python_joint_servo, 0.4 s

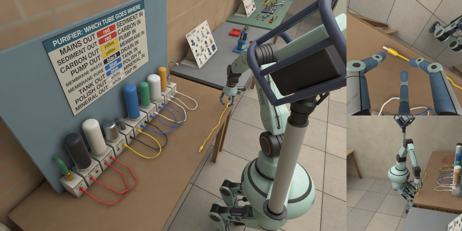R joints 49 27 103 10 42 -147, 302 -380 857, 0 -3 -100, -2 100 -3, 47, tips 0 -53 147, 18 10 146, -18 10 146. Torso joints 204. Base. Camera 48 754 1766, 37 -63 -68, -86 -51 0
arm.servo_j([0.858, 0.475, 1.800, 0.178, 0.736, -2.573])
arm.gripper.move(0.047)
arm.move_thumb(0.000, -0.053, 0.147)
arm.move_index(0.018, 0.010, 0.146)
arm.move_middle(-0.018, 0.010, 0.146)
torso.move(0.204)
base.move(0.000, 0.000, 0.000)

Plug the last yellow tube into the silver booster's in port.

arm.servo_j([0.866, 0.498, 1.800, 0.182, 0.706, -2.584])
arm.move_index(0.018, 0.010, 0.147)
arm.move_middle(-0.017, 0.010, 0.147)
